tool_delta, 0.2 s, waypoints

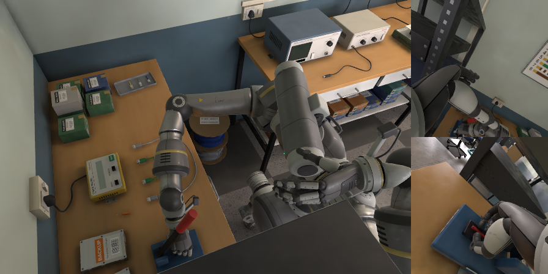R -58 974 287, -3 100 -1, 33 0 -94, 5, tips 15 26 90, 15 51 91, 6 37 62, -8 34 55, -18 33 50. L 164 458 281, -79 30 54, 58 7 81, 81, tips 13 10 103, 18 -89 104, 3 -89 105, -11 -90 102, -24 -88 86. Camera 1004, 1 79 61, 100 -1 0

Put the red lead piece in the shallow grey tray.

R500500501500500500500t500501500i500501500m500500500r500501501l500500500 L500500500
